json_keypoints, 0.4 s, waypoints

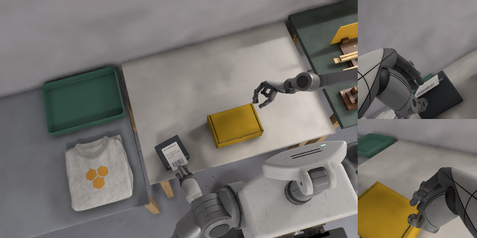R 506 -121 144, -33 56 -76, 92 35 -15, 15, tips 16 35 134, 26 66 135, 7 66 135, -11 43 71. L 306 279 92, 71 17 -69, -67 -16 -73, 26, tips 15 -29 134, 25 -71 135, 7 -72 135, -11 -44 72. Base. Camera -37 299 1561, 37 -4 -93, -26 -96 -6
{"right": {"points": [545.5, -188.1, 235.2, 489.5, -127.0, 146.7, 521.5, -114.9, 141.6], "thumb": [16.0, 35.0, 134.3], "index": [25.7, 66.1, 135.5], "middle": [6.7, 65.5, 135.2], "ring": [-10.7, 43.4, 71.0]}, "left": {"points": [221.1, 257.9, 174.2, 290.8, 274.9, 75.3, 321.3, 282.4, 108.7], "thumb": [15.1, -29.4, 133.8], "index": [25.5, -71.3, 135.2], "middle": [6.9, -71.6, 135.0], "ring": [-11.0, -43.7, 71.6]}, "base": [0.0, 0.0, 0.000]}

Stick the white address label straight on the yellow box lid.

{"right": {"points": [545.5, -188.2, 235.2, 489.8, -127.0, 146.6, 521.3, -115.1, 141.6], "thumb": [15.8, 35.5, 134.2], "index": [25.6, 66.1, 135.2], "middle": [6.8, 65.5, 134.9], "ring": [-10.7, 43.4, 71.1]}, "left": {"points": [249.7, 264.7, 162.4, 319.4, 281.7, 63.7, 349.7, 289.2, 96.8], "thumb": [15.3, -29.5, 133.6], "index": [25.5, -70.3, 135.2], "middle": [6.7, -71.4, 135.3], "ring": [-11.1, -43.8, 71.0]}, "base": [-0.1, 0.0, 0.000]}
